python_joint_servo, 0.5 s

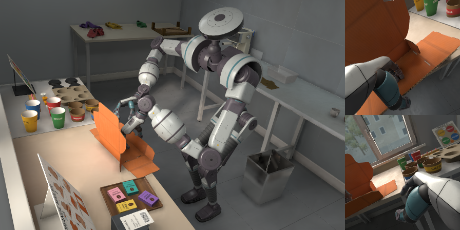R joints 22 81 -36 128 -41 -27 169, 558 -284 769, 41 72 -56, 90 -44 9, 48, tips 22 24 153, 30 92 155, 6 92 154. L joints 62 18 -39 116 20 -110 46, 638 14 789, -24 0 -97, -97 1 24, 61, tips 21 -16 153, 30 -98 155, 6 -98 154. Torso joints 387. Base. Camera 1297 1310 1784, -50 -72 -48, -85 52 11
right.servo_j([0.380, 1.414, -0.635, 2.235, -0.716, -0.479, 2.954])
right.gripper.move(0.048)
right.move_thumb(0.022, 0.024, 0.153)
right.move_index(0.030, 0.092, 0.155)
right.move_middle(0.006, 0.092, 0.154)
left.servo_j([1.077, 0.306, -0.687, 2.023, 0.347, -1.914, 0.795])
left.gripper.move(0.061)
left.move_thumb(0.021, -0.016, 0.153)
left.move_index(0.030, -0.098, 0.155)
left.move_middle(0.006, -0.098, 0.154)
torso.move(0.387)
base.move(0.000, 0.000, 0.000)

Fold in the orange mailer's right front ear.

right.servo_j([0.495, 1.442, -0.693, 2.261, -0.473, -0.449, 2.695])
right.move_index(0.030, 0.092, 0.154)
left.servo_j([1.057, 0.313, -0.708, 2.057, 0.282, -1.903, 0.835])
left.gripper.move(0.052)
left.move_thumb(0.021, -0.015, 0.153)
left.move_index(0.030, -0.087, 0.155)
left.move_middle(0.006, -0.088, 0.154)
base.move(0.000, 0.000, 0.001)
